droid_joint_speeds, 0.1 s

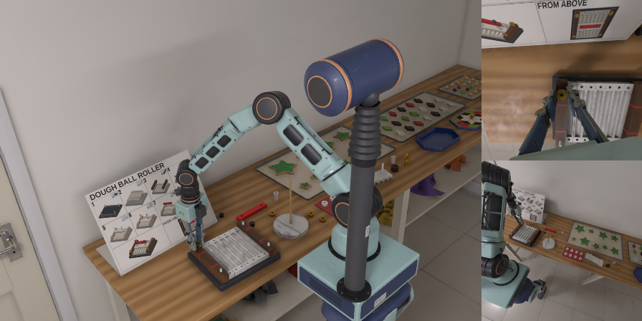R joints -7 47 28 95 -29 45 -144, 506 243 83, 1 1 -100, 22 -98 0, 25. Torso joints 448. Base. Camera -659 923 1210, 68 -52 -52, -64 -77 -6

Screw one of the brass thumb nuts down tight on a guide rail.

[-0.19, -0.06, -0.28, 0.01, 0.27, -0.08, 0.94, 0.90, 0.005, 0.000, 0.000, 0.00]
